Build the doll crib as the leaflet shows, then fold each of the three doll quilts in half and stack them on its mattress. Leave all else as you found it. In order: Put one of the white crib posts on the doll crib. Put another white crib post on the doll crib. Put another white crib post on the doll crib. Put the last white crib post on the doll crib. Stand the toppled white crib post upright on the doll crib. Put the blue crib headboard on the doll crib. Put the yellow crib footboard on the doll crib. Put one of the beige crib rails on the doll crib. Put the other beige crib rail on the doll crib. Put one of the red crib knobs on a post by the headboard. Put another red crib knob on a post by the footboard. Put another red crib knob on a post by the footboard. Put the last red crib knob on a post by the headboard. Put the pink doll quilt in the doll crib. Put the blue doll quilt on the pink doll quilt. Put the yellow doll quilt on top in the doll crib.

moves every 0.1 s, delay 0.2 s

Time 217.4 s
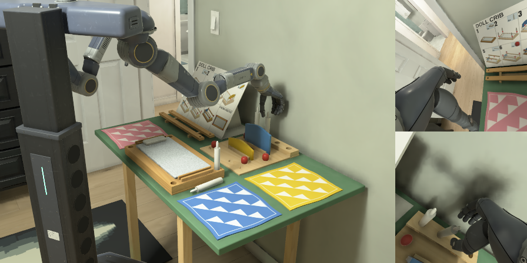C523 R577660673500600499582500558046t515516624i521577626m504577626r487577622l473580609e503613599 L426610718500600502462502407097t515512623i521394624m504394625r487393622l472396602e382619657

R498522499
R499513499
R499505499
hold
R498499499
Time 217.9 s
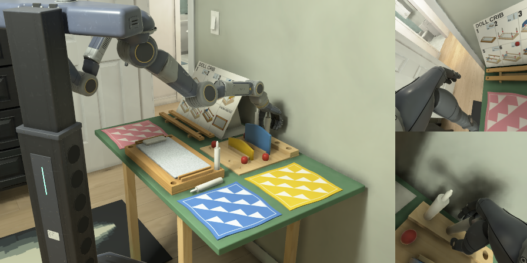C523 R577676673501600499582500558046t515516624i521577626m504577626r487577622l473580609e502613601 L426610718500600502462502407097t515512623i521394624m504394625r487393622l472396602e382619657

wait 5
R498498499
hold
hold
hold
R497498500t500505500i500494500m500494500r500494500l500495500
R496498500
Rt500505500i500494500m500494500r500494500l500495500
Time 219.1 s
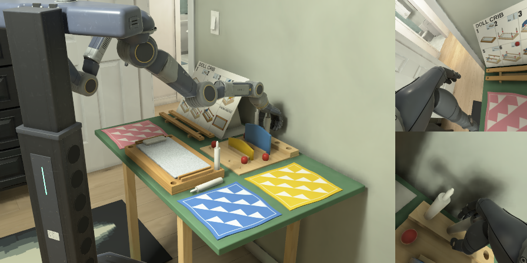C523 R577677673501600499582500558046t515516624i521577626m504577626r487577622l473580609e502614601 L426610718500600502462502407097t515512623i521394624m504394625r487393622l472396602e382619657

Rt500504500i500493500m500494500r500494500l500495500
Rt500504500i500493500m500494500r500494500l500495500
Rt500504500i500493499m500494499r500494500l500495500
Rt500504500i500493499m500494499r500494500l500495500
Rt500504500i500494500m500495500r500494500l500495500
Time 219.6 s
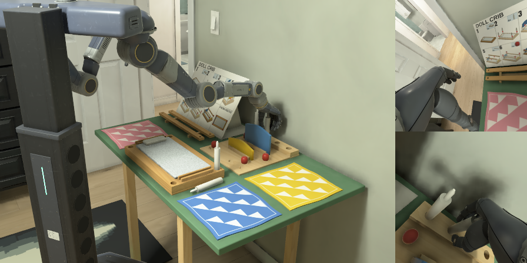C523 R576676673501600499582500558027t515523624i521566626m504566626r487567622l472571609e501614601 L426610718500600502462502407097t515512623i521394624m504394625r487393622l472396602e382619657

Rt500505500m500496500r500494500l500495500
Rt500505500i500495500m500495500r500494500l500495500
Rt499500500i500500499m500495500r500494500l500495500
Rt500502499i499498499m499500500r500495499l500494500
Rt501509498i499495499m500500499l500493500
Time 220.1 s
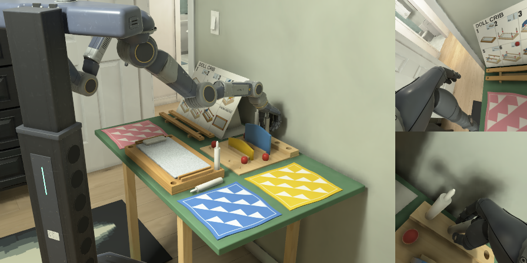C523 R576676673501600500582500558017t515527625i522560626m504559626r487557622l472563609e501614601 L426610718500600502462502407097t515512623i521394624m504394625r487393622l472396602e382619657

Rt501514497i499493499m500499499
Rt501513497i500492498m501497499
Rt501512497i500491497m500496498
Ri500490497m500495498
Rt501512497
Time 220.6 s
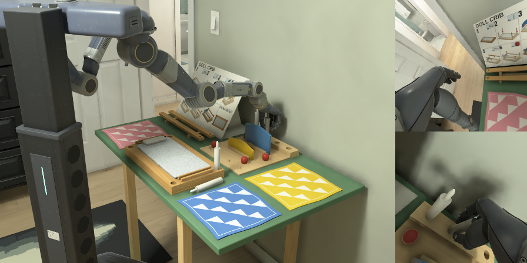C523 R576676673501600500582500558015t515530624i521560626m504560626r487553621l472555609e501614601 L426610718500600502462502407097t515512623i521394624m504394625r487393622l472396602e382619657

hold
Rt501513497
Rt501514496
R498497499i498490496
R498495499
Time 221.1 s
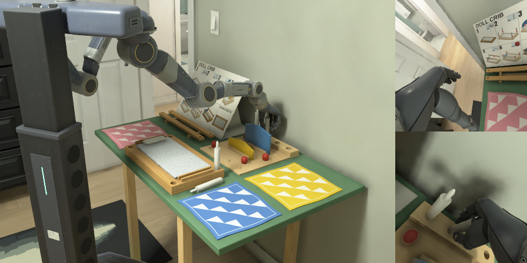C523 R576676673501600500582500558014t515530625i522559626m504559625r487553621l472555609e501614601 L426610718500600502462502407097t515512623i521394624m504394625r487393622l472396602e382619657

R499492499
R499490500t502515496
R499489500
R499489499i500489496
R498489499
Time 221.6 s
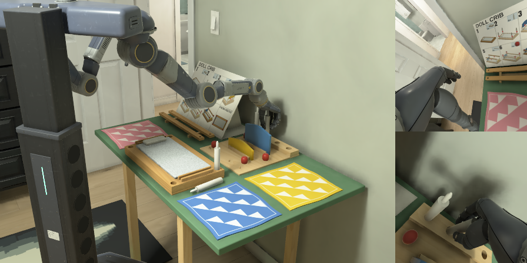C523 R576673673501600499582500558014t515530624i521560626m503559625r487553621l472555609e501614601 L426610718500600502462502407097t515512623i521394624m504394625r487393622l472396602e382619657

R498490499t502516495m501495498
R499490499i499489496
R499490499
R498493500
R498497500
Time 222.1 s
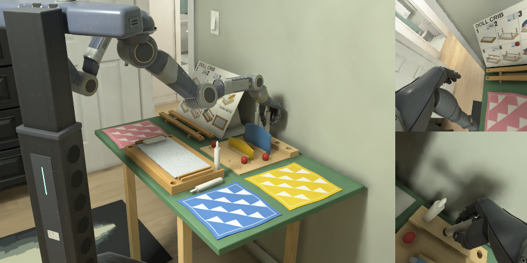C523 R576668673501600499582500558014t515530624i522559626m504559625r487553621l472555609e502615600 L426610718500600502462502407097t515512623i521394624m504394625r487393622l472396602e382619657

hold
hold
R499493499
R499487499
R498480499
R498475499
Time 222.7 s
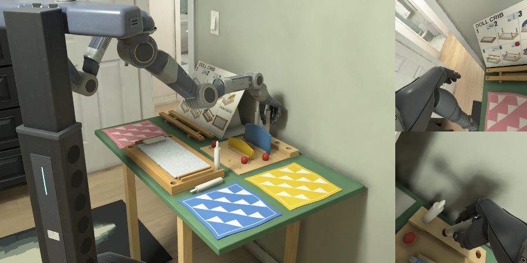C523 R576667673501600499582500558014t515530624i522559626m504559625r487553621l472555609e502615600 L426610718500600502462502407097t515512623i521394624m504394625r487393622l472396602e382619657

R499469500e508493499
R498464499
R493461496
R486463494500499500500
R476473489500495501500
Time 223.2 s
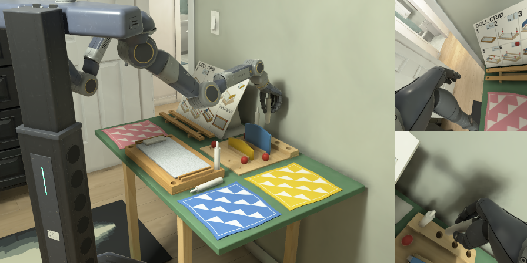C523 R576652673501600500582499558014t515530624i522559626m504559625r487553621l472555609e504613598 L426610718500600502462502407097t515512623i521394624m504394625r487393622l472396602e382620657

R467484484499492501500
R463493482499491500500
R462498482499492500500
R461501484499492500500
R459502486500492501500
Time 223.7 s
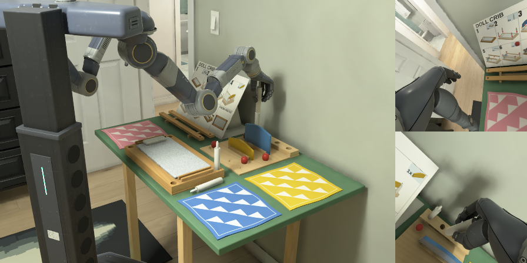C523 R563640667501600499576500565014t515530624i522559626m504559625r487553621l472555609e500620592 L426610718500600502462502407097t515512623i521394624m504394625r487393622l472396602e382620657

R458502489500492501500
R458502493499491500500
R458503498499491500500
R458504501499492501500e485509493
R458505503499492501500e487507494
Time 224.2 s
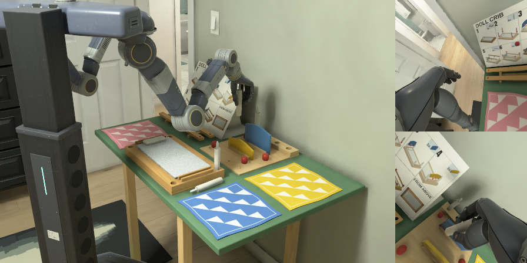C523 R541641660502600499565500576014t515530624i522559626m504559625r487553621l472555609e489630584 L426610718500600502462502407097t515512623i521394624m504394625r487393622l472396602e382620657

R458504505500492500500
R458504506500492500500t503515495
R459504506499492500500
R459505506499493501500
R459505506500493501500
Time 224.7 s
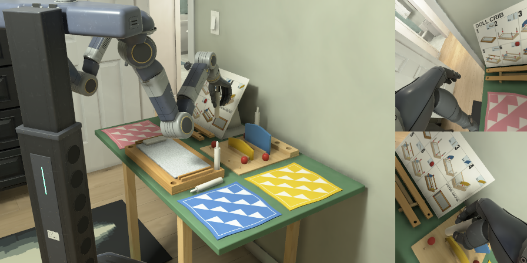C523 R518643663502600498552500585014t515530624i522559626m504559625r487553621l472555609e480635581 L426610718500600502462502407097t515512623i521394624m504394625r487393622l472396602e382619657

R459504506500492500500
R458504506500492500500
R459504506499492500500
R459504506499492500500
R460506506500492500500
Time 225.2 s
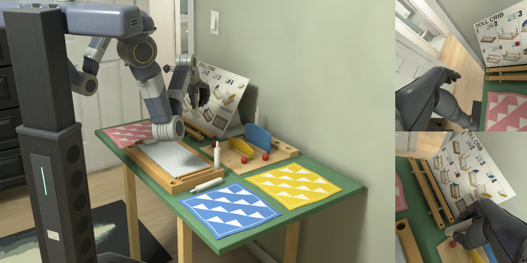C523 R495646666502600498539501592014t515530624i522559626m504559625r487553621l472555609e473638580 L426610718500600502462502407097t515512623i521394624m504394625r487393622l472396602e382619657

R461509506500492500500
R465517505500493500500
R471525504500494501500
R481528502
R491528500
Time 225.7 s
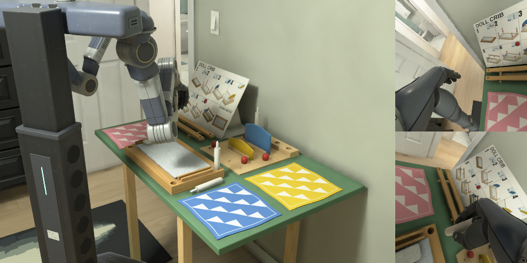C523 R473652670502600497525502597014t515530624i522559626m504559625r487553621l472555609e467640579 L425610718500600502462502407097t515512623i521394624m504394625r487393622l472396602e382619657

R497524499
R499518499
R500511499
R500506499
hold
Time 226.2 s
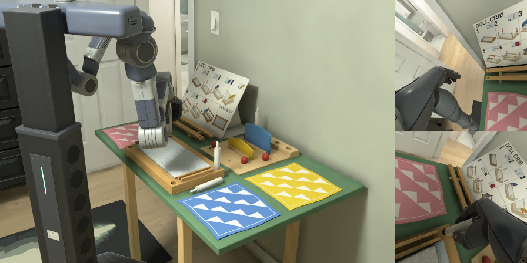C523 R468666671502600497522503598014t515530624i522559626m504559625r487553621l472555609e460641574 L425610718500600502462502407097t515512623i521394624m504394625r487393622l472396602e382619657

hold
R500499499500500499500
hold
hold
hold
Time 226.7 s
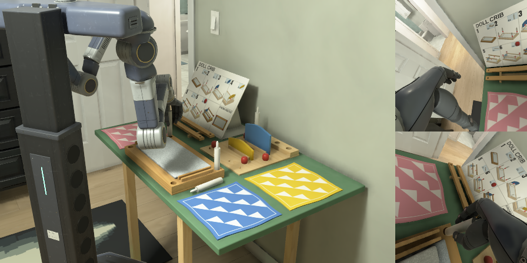C523 R468667671502600497522502597014t515530624i522559626m504559625r487553621l472555609e460641573 L425610718500600502462502407097t515512623i521394624m504394625r487393622l472396602e382619657

hold
hold
R501500500
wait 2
Rt502515496i498488496m500494497
hold
R499500499
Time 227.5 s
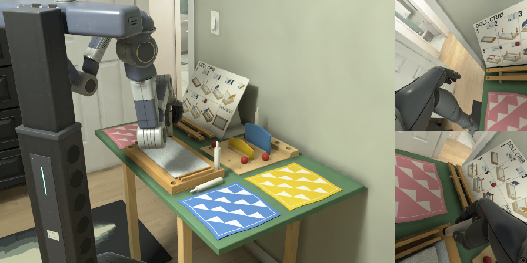C523 R469667671502600497522502597014t515530624i522559626m504559625r487553621l472555609e460641573 L425610718500600502462502407097t515512623i521394624m504394625r487393622l472396602e382619657

R498501499501500500500
R498502499
R498502499501500500500
R499503499
R499504499
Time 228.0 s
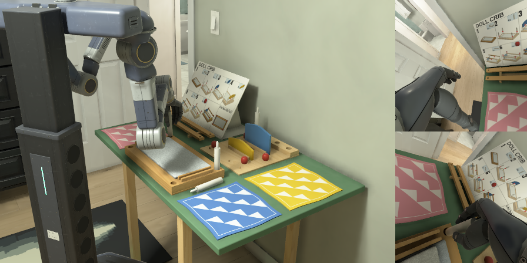C523 R468668671502600498522502597014t515529624i521559626m504558625r487553621l472555609e459641573 L425610718500600502462502407097t515512623i521394624m504394625r487393622l472396602e382619657

R499504499
R499503499
R500503499
R500504499
R500504499
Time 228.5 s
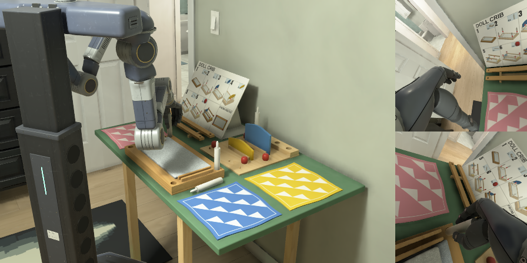C523 R468670671502600498522501598014t515529624i521559626m504558625r487553621l472555609e458641572 L425610718500600502462502407097t515512623i521394624m504394625r487393622l472396602e382619657

R500504499
R500504499
R499503499
R499503499
R499504499t501516496m501495498
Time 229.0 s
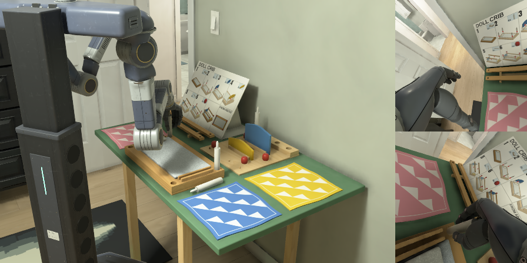C523 R468673671502600498522501598014t515529624i521559626m504558625r487553621l472555609e457642571 L425610718500600502462502407097t515512623i521394624m504394625r487393622l472396602e382619657

R500504499
R500504499
R499504499
R499503499
R500503499
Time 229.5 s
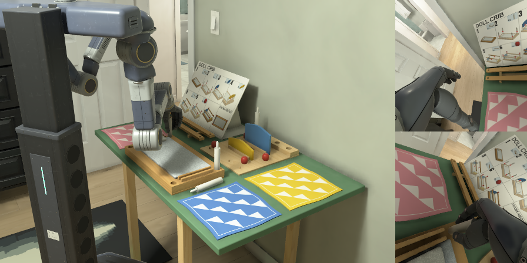C523 R468675671502600498522501598014t515529625i521559626m504558625r487553621l472555609e456642571 L425610718500600502462502407097t515512623i521394624m504394625r487393622l472396602e382619657

R500504499
R500504499
R499505499
R499499499
hold
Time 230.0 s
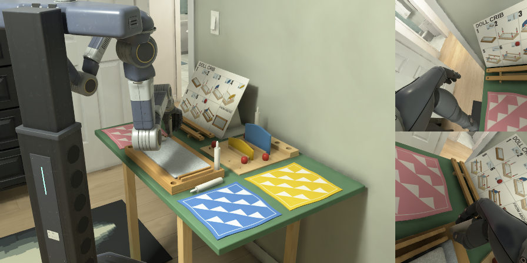C523 R468677671502600499522501598014t515530625i521559626m504558625r487553621l472555609e456642570 L425610718500600502462502407097t515512623i521394624m504394625r487393622l472396602e382619657

R500500499
hold
hold
hold
R500501499
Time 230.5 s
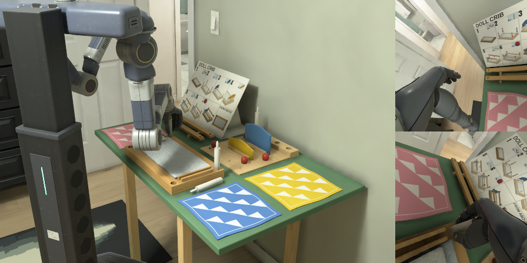C523 R468677671502600498522501598014t515529625i521559626m504558625r487553621l472555609e456642570 L425610718500600502462502407097t515512623i521394624m504394625r487393622l472396602e382619657

R499503499
R499506498
R499509498500500500500
R500511498
R500513498
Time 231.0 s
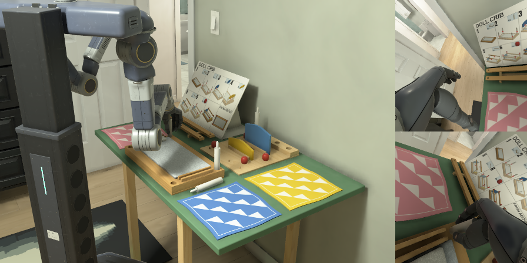C523 R468677671503600499522500598014t515529625i521559626m504558625r487553621l472555609e456642570 L425610718500600502462502407097t515512623i521394624m504394625r487393622l472396602e382619657

R500513498
R500515497t501517495i500491497m500497499
R500517497
R500518497
R500519497
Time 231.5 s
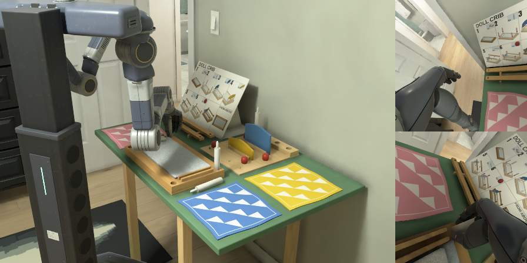C523 R468679672502600500522499598014t516529625i521558625m504558624r487553621l472555609e455642570 L425610718500600502462502407097t515512623i521394624m504394625r487393622l472396602e382619657

R500520497
R500521497
hold
R500521496
hold
R500522496
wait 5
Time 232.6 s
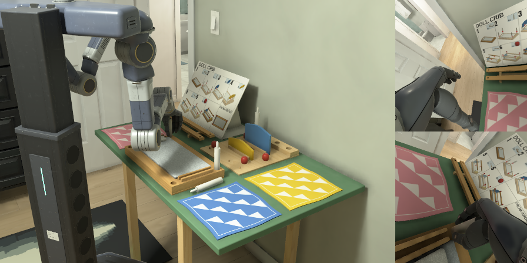C523 R468679672502600500522499598014t516528625i521557625m504557624r487553621l472555609e456642570 L425610717500600502462502407097t515512623i521394624m504394625r487393622l472396602e382619657

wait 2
R500509499499500500500t500517495
R499515497t500514496i499494498m500499500
R500515497499500499500t500511497i499495498
R499512495t500511498
R499510496t500509498i500496499m500499500
R500507496t500508498i500496499m500499500
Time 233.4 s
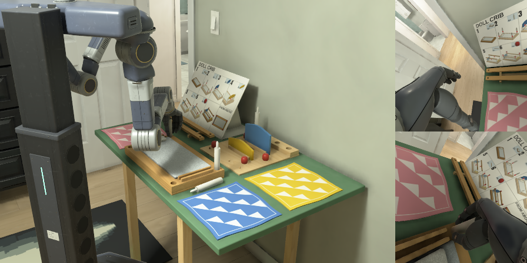C523 R468679672502600500522500598015t516528625i521558625m504557625r487553621l472555609e456642570 L425610718500600502462502407097t515512623i521394624m504394625r487393622l472396602e382619657

R500505497
R500503497t499506499i499496499m500499500
R500501497
R500499498
R500496498
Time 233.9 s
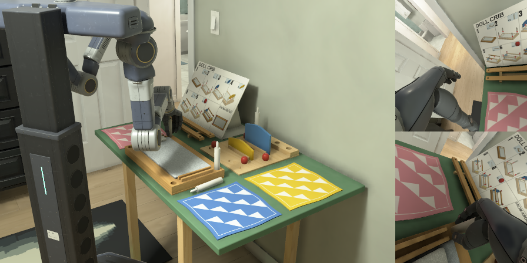C523 R468679672502600499522501598015t516528625i521559626m504558626r487553621l472555609e456642570 L425610718500600502462502407097t515512623i521394624m504394625r487393622l472396602e382619657

R500494498t499505499
R500494499t500505499
R500494499
hold
Ri500496499
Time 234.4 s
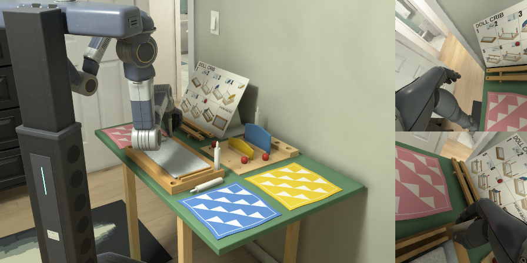C523 R468676671502600498522501598016t516528625i521559626m504559626r487553621l472555609e456642570 L425610718500600502462502407097t515512623i521394624m504394625r487393622l472396602e382619657

hold
hold
R499501500
R499503500
R499504499
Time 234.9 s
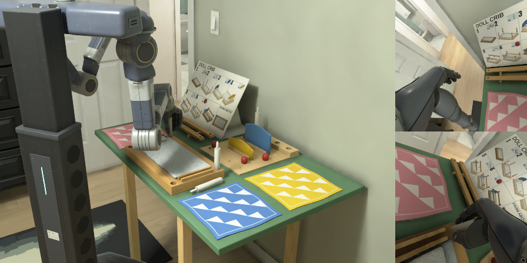C523 R468676671502600498522501598016t516528625i521559626m504559626r487553621l472555609e456642570 L425610718500600502462502407097t515512623i521394624m504394625r487393622l472396602e382619657

R500503499
R500502499
hold
hold
hold
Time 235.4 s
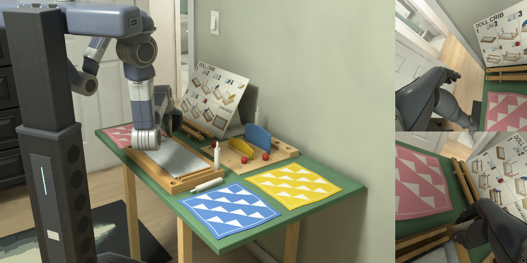C523 R468678671502600498522501598016t515528625i521559626m504559626r487553621l472555609e456642570 L425610718500600502462502407097t515512623i521394624m504394625r487393622l472396602e382619657

Rt500503499i500498499m500499499
Rt500501500i500499500m500499500
Rt500499500i500502500m500502500r500502500l500502500
Rt500497500i500503500m500503500r500503500l500503500
Rt500496500i500504500m500504500r500505500l500505500
Rt500493500i500510500m500509500r500512500l500511500
Rt500488499i500516499m500516499r500517500l499517500
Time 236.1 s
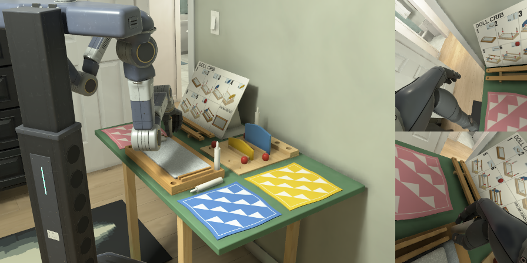C523 R468678671502600498522501598021t515526625i521561626m503561626r487555621l472557609e455642570 L425610718500600502462502407097t515512623i521394624m504394625r487393622l472396602e382619657

Rt500492499l500518500
Rt500497500r500512500
Ri500502500
Rt500501500
hold
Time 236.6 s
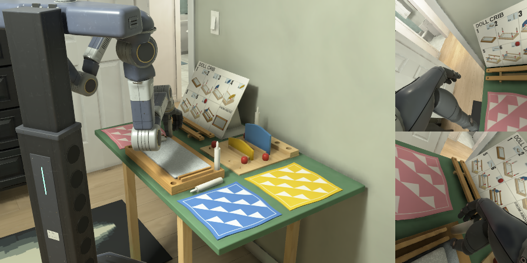C523 R468678671502600498522501598047t515516625i521578625m503577625r487576621l472579609e455642570 L425610718500600502462502407097t515512623i521394624m504394625r487393622l472396602e382619657

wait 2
R499495499
R499489499
R500483499
R500479499
R499474499
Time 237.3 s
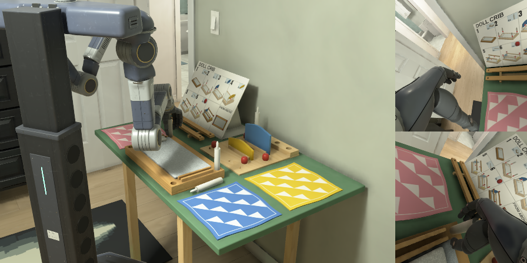C523 R468675671502600499522501598046t515516624i521578625m503578625r487578621l472579609e456642570 L425610718500600502462502407097t515512623i521394624m504394625r487393622l472396602e382619657

R499470499
R500466499
R500465500
R500467500
R500471499
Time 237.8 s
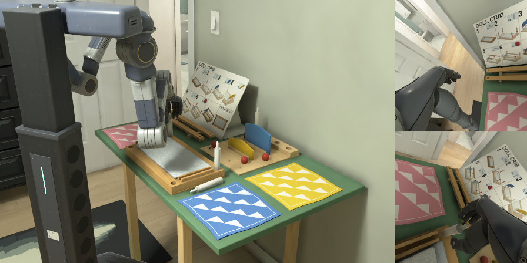C523 R468660671503600499522501598046t515516624i521578625m503578625r487578621l472579609e461641575 L425610718500600502462502407097t515512623i521394624m504394625r487393622l472396602e382619657

R499476499
R499481499
R499489499
hold
hold
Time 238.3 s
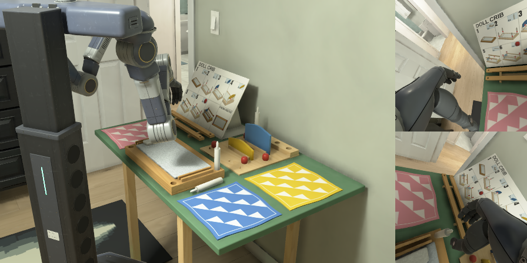C523 R468646671503600499522501598046t515516624i521578625m503578625r487578621l472579609e468639583 L425610718500600502462502407097t515512623i521394624m504394625r487393622l472396602e382619657

hold
R507499499500501500500
R516498498501503500500
R524497497501505500500e507498498
R530496496500505500500
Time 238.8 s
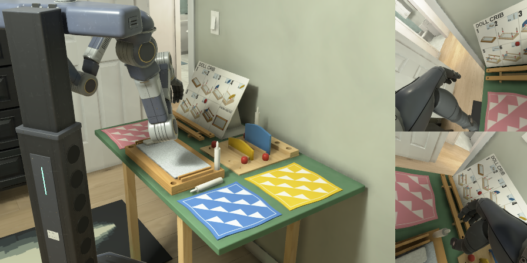C523 R470645671502600499523501597046t515516624i521578625m503578625r487578621l472579609e469639583 L425610718500600502462502407097t515512623i521394624m504394625r487393622l472396602e382619657

R536495496500506501500
R539495495500507501500
R540495495501508500500
R540495495501508500500
R541494496500507500500
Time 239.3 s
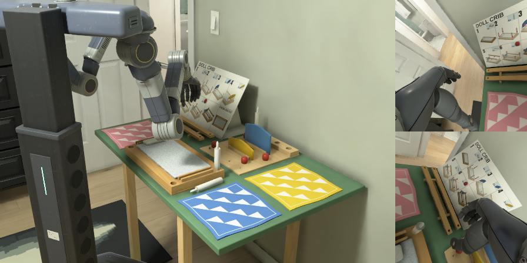C523 R489643669501600499535501594046t515516624i521578625m503578625r487578621l472579609e473638583 L426610718500600502462502407097t515512623i521394624m504394625r487393622l472396602e382619657

R541494496500507500500
R541495496501508500500
R540495496501508500500
R540495497500507500500
R540495500500508500500
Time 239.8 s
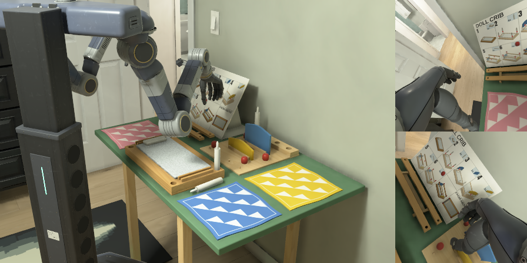C523 R513640667500600500548500588046t515516624i521578625m503578625r487578621l472579609e479635585 L426610718500600502462502407097t515512623i521394624m504394625r487393622l472396602e382619657

R540495504501507500500e521488508
R539496508501506499500e522486509
R538497512500505499500
R536498516500504500500
R535498519501503500500
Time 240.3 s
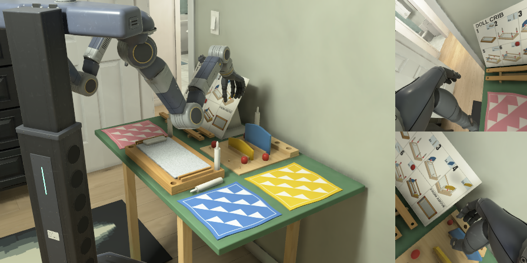C523 R536638669500600500559500581046t515516624i521578625m503578625r487578621l472579609e490629589 L426610718500600502462502407097t515512623i521394624m504394625r487393622l472396602e382620657

R534498521501503499500
R533499522500503499500
R532500522500503499500
R530506521501503499500
R527515519501503499500
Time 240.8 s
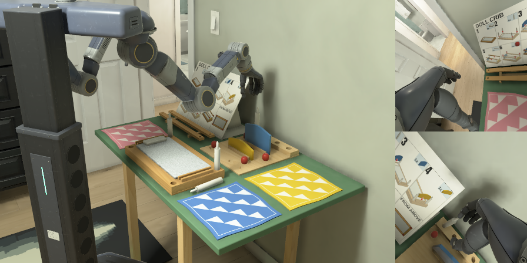C523 R556638680499600500564501577046t515516624i521578625m503578625r487578621l472579609e500617598 L426610718500600502462502407097t515512623i521394624m504394625r487393622l472396602e382620657

R518526513
R509535507
R502541502
R499541500
R498539499
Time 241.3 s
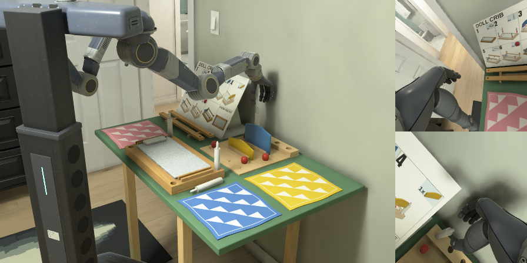C523 R567651688499600500566500575046t515516624i521578625m503578625r487578621l472579609e503608607 L426610718500600502462502407097t515512623i521394624m504394625r487393622l472396602e382620657

R498536499
R498529499
R498521499
R498512500
R498505499
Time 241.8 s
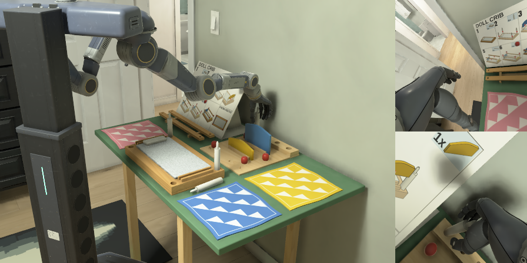C523 R567671688500600500566500575046t515516624i521578625m503578625r487578621l472579609e501610608 L426610718500600502462502407097t515512623i521394624m504394625r487393622l472396602e382620657

hold
hold
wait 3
R497498499
hold
hold
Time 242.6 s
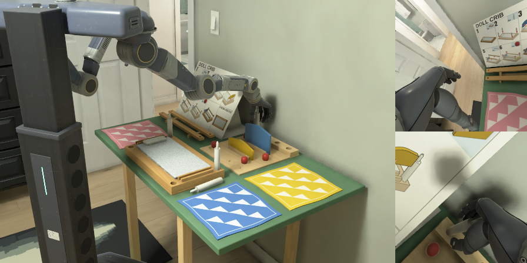C523 R567674688500600500566500575046t515516624i521578625m503578625r487578621l472579609e500609609 L426610718500600502462502407097t515512623i521394624m504394625r487393622l472396602e382620657

hold
Rt500505500i500495500m501496500r500496500l500496500
R499498499
Rt500505500i500495500m500496500r500495500l500496500
Rt500504500i500495500m500496501r500496500l501495500
Rt500504500i500495500m500496501r500496500
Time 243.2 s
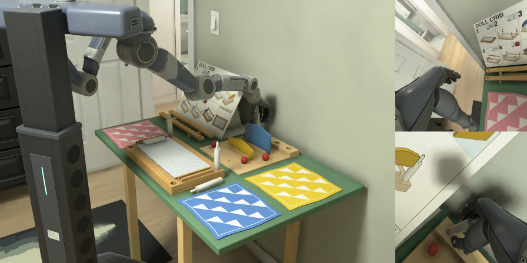C523 R567674688500600500566500575038t515520624i521573625m504574625r487575621l472576609e500610609 L426610718500600502462502407097t515512623i521394624m504394625r487393622l472396602e382620657

Rt500504500i500495500m500495500r500496500l500495500
Rt500504500i500495500m500494500r500496500l500495500
Rt500504500i500495500m500494500r500496500l500495500
Rt500504500i500495500m500495500r500496500l500495500
Rt500505500i500495500m500494500r500496500l500495500
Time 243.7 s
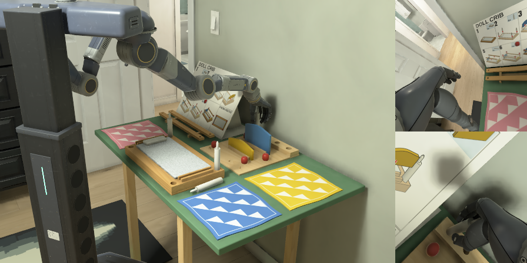C523 R567674688500600500566500575025t515526625i521566625m504567626r487568621l472568609e500610609 L426610718500600502462502407097t515512623i521394624m504394625r487393622l472396602e382620657

Rt500505500i500495500m500494500r500496500l500494500
Rt499500500i500499500m500494500r500496500l500494500
Rt500504499i499498499m500499499r500493500l500494500
Rt500511497i499495498m500499498r500492500
Rt501514496i499494498m500498498
